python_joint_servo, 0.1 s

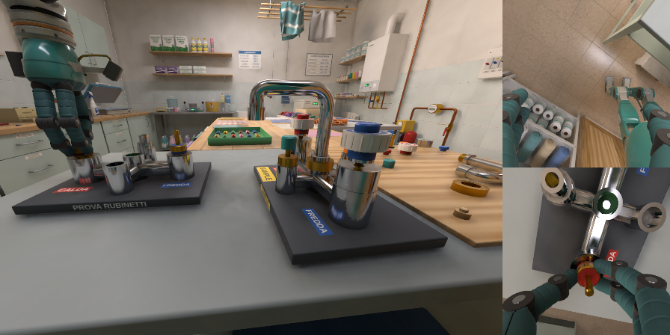R joints 118 29 -89 57 -72 85 64, 591 -12 942, -2 1 -100, -97 23 3, 15, tips 0 -17 145, 12 16 146, -12 16 146. L joints 100 118 -49 124 -56 106 -51, 301 380 1116, 0 0 -100, 0 -100 0, 126, tips 0 75 145, 12 -74 147, -12 -74 147. Torso joints 432. Base. Head -38 20. Camera 177 -58 1009, 74 -58 -34, -62 -79 0
right.servo_j([2.057, 0.513, -1.553, 0.992, -1.264, 1.483, 1.122])
right.gripper.move(0.015)
right.move_thumb(0.000, -0.017, 0.145)
right.move_index(0.012, 0.016, 0.146)
right.move_middle(-0.012, 0.016, 0.146)
left.servo_j([1.747, 2.053, -0.854, 2.158, -0.969, 1.846, -0.888])
left.gripper.move(0.126)
left.move_thumb(0.000, 0.075, 0.145)
left.move_index(0.012, -0.074, 0.147)
left.move_middle(-0.012, -0.074, 0.147)
torso.move(0.432)
base.move(0.000, 0.000, 0.000)
head.move(-0.665, 0.349)

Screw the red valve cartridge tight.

right.servo_j([2.071, 0.532, -1.582, 1.025, -1.235, 1.451, 1.644])
right.gripper.move(0.000)
right.move_thumb(0.000, 0.020, 0.122)
right.move_index(0.012, -0.013, 0.130)
right.move_middle(-0.012, -0.014, 0.130)
left.servo_j([1.747, 2.055, -0.854, 2.159, -0.969, 1.845, -0.889])
head.move(-0.662, 0.348)
